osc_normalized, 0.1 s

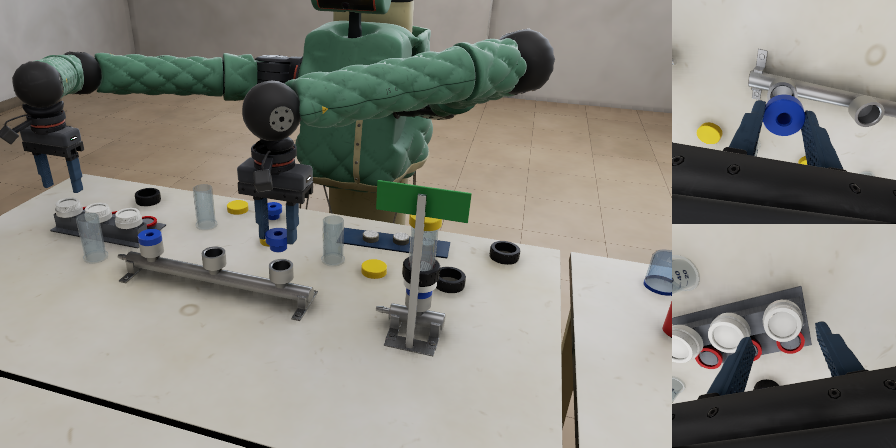R 806 -404 105, 0 0 -100, 0 -100 0, 66. L 905 132 140, 0 0 -100, 0 -100 0, 40. Base. Camera 1670 494 612, -83 -28 -48, -33 95 1

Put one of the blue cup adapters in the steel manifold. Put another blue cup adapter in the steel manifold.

[-0.001, 0.006, -0.046, 0.000, 0.000, 0.000, -0.19, -0.014, 0.003, -0.038, 0.000, 0.000, 0.000, 0.47, 0.000, 0.000, 0.000]
